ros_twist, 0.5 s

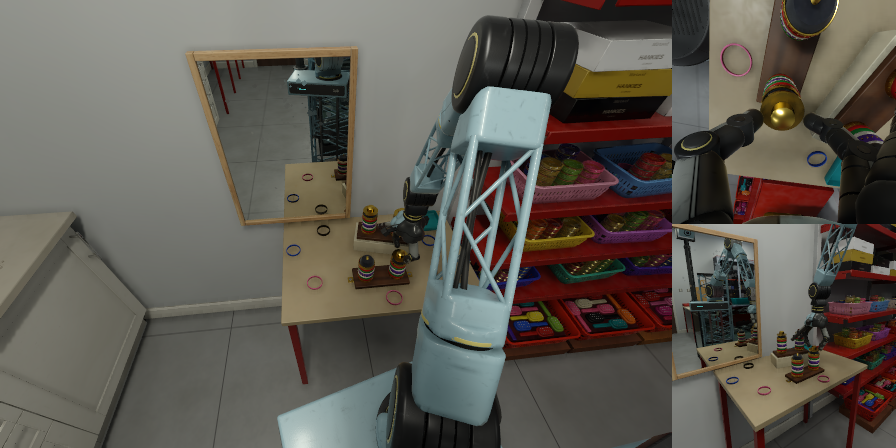R 564 -273 152, 4 0 -100, 100 -3 4, 48, tips 0 -37 176, 30 124 158, 0 34 178, -30 118 162. Base. Camera 17 176 956, 66 -24 -71, -34 -94 0

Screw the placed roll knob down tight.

twist: {linear: {x: 0.001, y: 0.002, z: 0.000}, angular: {x: 0.02, y: -0.01, z: 1.95}}
gripper: {position: 0.048}
thumb: {thumb_x: 0.000, thumb_y: 0.000, thumb_z: 0.000}
index: {index_x: 0.000, index_y: 0.000, index_z: 0.000}
middle: {middle_x: 0.000, middle_y: 0.000, middle_z: 0.000}
ring: {ring_x: 0.000, ring_y: 0.003, ring_z: -0.002}
cmd_vel: {linear: {x: 0.000, y: 0.000}, angular: {z: 0.000}}
